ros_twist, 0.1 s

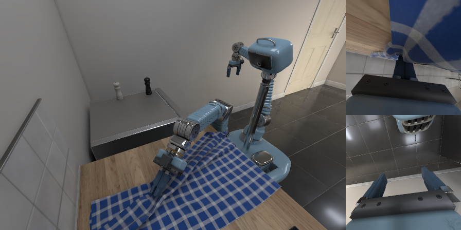R 424 -202 931, 0 0 -100, 0 100 0, 94. L -290 754 932, -41 71 -58, -87 -49 0, 5. Camera -575 806 1405, 77 -33 -55, -41 -91 -4

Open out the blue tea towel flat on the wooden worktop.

right_twist: {linear: {x: 0.000, y: 0.000, z: 0.000}, angular: {x: 0.00, y: 0.00, z: 0.00}}
right_gripper: {position: 0.094}
left_twist: {linear: {x: 0.006, y: -0.008, z: 0.074}, angular: {x: 0.13, y: 0.24, z: 0.00}}
left_gripper: {position: 0.007}
